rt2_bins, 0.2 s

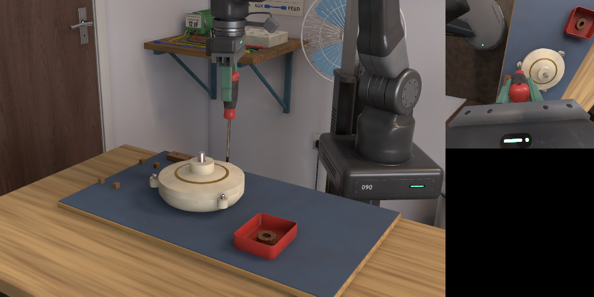R 298 -432 217, 0 0 -100, 96 -29 0, 31. Camera 1434 -517 529, -93 6 -36, 6 100 1

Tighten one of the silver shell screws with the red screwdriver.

0 129 128 128 126 129 42 205
